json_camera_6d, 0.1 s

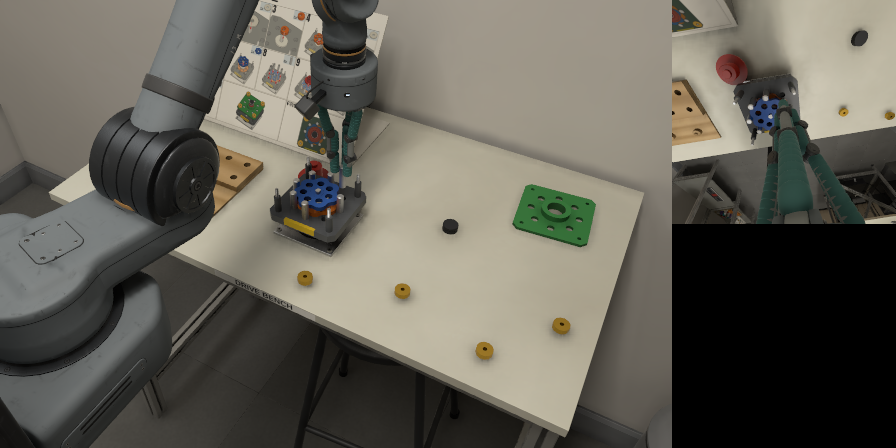R 11 -100 1053, 0 72 69, 100 -5 6, 11. Base. Camera 781, 0 -73 -69
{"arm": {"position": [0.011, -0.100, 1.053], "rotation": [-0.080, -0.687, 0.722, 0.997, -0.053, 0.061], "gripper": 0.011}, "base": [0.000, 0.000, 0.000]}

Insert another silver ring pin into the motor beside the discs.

{"arm": {"position": [0.012, -0.099, 1.054], "rotation": [-0.080, -0.687, 0.722, 0.997, -0.052, 0.060], "gripper": 0.007}, "base": [0.000, 0.000, 0.000]}
